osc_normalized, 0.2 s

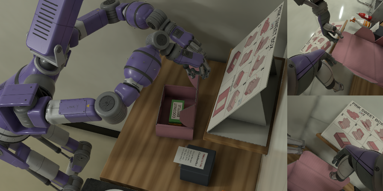R 676 32 1120, 26 -1 -97, 96 -5 26, 26, tips 15 26 124, 23 68 125, 6 66 126, -10 40 66. L 666 194 1077, 69 -3 -73, -48 73 -49, 67, tips 15 -6 125, 23 -88 126, 6 -88 125, -10 -40 66. Base. Camera 674 -1182 2304, -12 67 -73, 99 13 -4

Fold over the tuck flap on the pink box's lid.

[-0.002, 0.001, -0.058, 0.000, 0.000, 0.000, 0.62, 0.001, 0.013, 0.000, 0.000, -0.016, 0.000, 0.000, -0.023, 0.000, 0.000, 0.000, 0.000, 0.000, 0.000, 0.000, 0.000, 0.000, 0.000, -0.42, 0.000, 0.000, 0.000, 0.000, 0.000, 0.000, 0.000, 0.000, 0.000, 0.000, 0.000, 0.000, 0.000, 0.000, 0.000]
